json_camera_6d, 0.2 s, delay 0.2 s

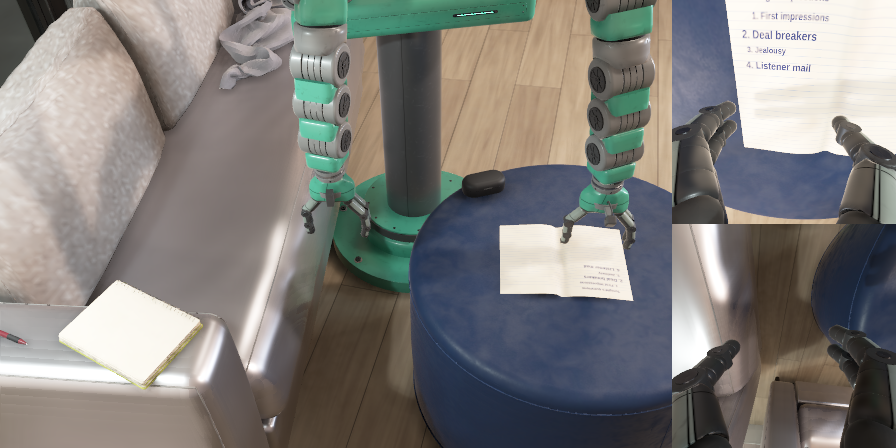R 4 8 1491, 10 72 68, 99 -1 -14, 99, tips 0 -59 145, 12 57 147, -12 58 147. L 553 31 1484, 11 73 68, -98 -3 19, 108, tips 0 63 146, 12 -60 147, -12 -62 147. Camera 1597, -10 -73 -68
{"right": {"position": [0.004, 0.008, 1.491], "rotation": [0.096, -0.689, 0.718, 0.990, -0.008, -0.141], "gripper": 0.099, "thumb": [0.000, -0.059, 0.145], "index": [0.012, 0.057, 0.147], "middle": [-0.012, 0.058, 0.147]}, "left": {"position": [0.553, 0.031, 1.484], "rotation": [-0.158, 0.684, -0.713, -0.981, -0.028, 0.190], "gripper": 0.108, "thumb": [0.000, 0.063, 0.146], "index": [0.012, -0.060, 0.147], "middle": [-0.012, -0.062, 0.147]}}

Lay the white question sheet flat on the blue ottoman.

{"right": {"position": [0.004, 0.007, 1.491], "rotation": [0.096, -0.689, 0.718, 0.990, -0.008, -0.141], "gripper": 0.099, "thumb": [0.000, -0.059, 0.145], "index": [0.012, 0.058, 0.147], "middle": [-0.012, 0.058, 0.147]}, "left": {"position": [0.571, -0.047, 1.440], "rotation": [-0.157, 0.688, -0.709, -0.982, -0.029, 0.189], "gripper": 0.119, "thumb": [0.000, 0.068, 0.146], "index": [0.012, -0.067, 0.146], "middle": [-0.012, -0.068, 0.147]}}
